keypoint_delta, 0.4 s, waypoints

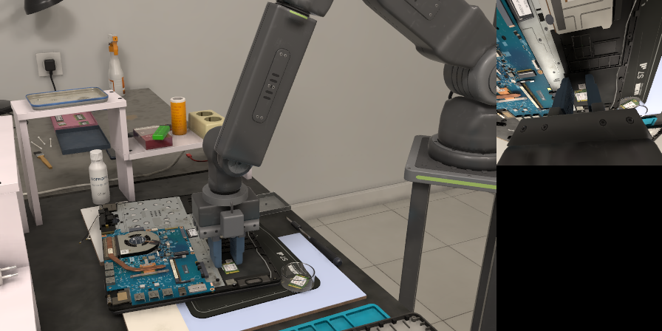R -37 446 747, -1 100 2, 95 0 30, 23. Camera 477, 0 36 93, 100 0 0

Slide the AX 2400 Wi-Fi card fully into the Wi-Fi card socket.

R503500501505500504497500496
